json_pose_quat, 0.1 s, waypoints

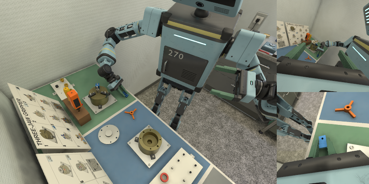R 314 -275 18, -8 69 -72, 99 12 0, 24. L 340 187 418, 16 -99 -7, -96 -17 23, 110. Base. Camera 854 134 771, -60 -33 -73, -53 84 5
{"right": {"position": [0.314, -0.275, 0.018], "rotation": [0.279, -0.615, -0.695, -0.247], "gripper": 0.024}, "left": {"position": [0.340, 0.187, 0.418], "rotation": [0.501, 0.608, -0.405, 0.464], "gripper": 0.110}, "base": [0.000, 0.000, 0.000]}

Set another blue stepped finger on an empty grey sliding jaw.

{"right": {"position": [0.315, -0.277, 0.026], "rotation": [0.278, -0.620, -0.690, -0.248], "gripper": 0.002}, "left": {"position": [0.339, 0.187, 0.419], "rotation": [0.500, 0.610, -0.404, 0.464]}}
